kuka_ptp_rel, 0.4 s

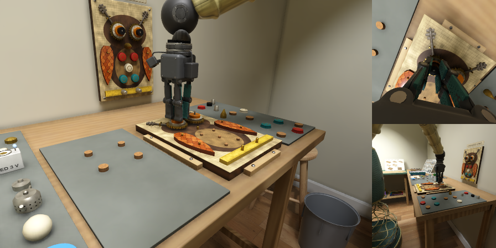R joints 135 32 42 108 -58 -63 37, 706 -152 844, 0 0 -100, 26 -97 0, 18. Torso joints 426. Camera 288 202 1008, 69 -64 -34, -67 -74 3

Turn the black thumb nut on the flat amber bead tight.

PTP_REL {A1 4.91, A2 -5.56, A3 -8.10, A4 0.06, A5 7.56, A6 6.16, A7 41.95}
GRIP(0.0)
